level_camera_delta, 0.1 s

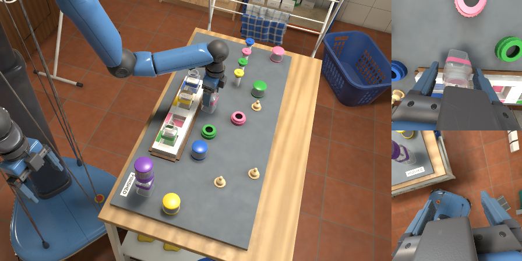R -332 869 465, 30 95 -13, -39 0 -92, 94. L 133 1024 940, 0 100 0, -44 0 -90, 72. Base. Camera 1950, 6 80 60, 100 -7 0

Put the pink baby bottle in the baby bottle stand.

R500500500 L500500500500500500470 B500500500
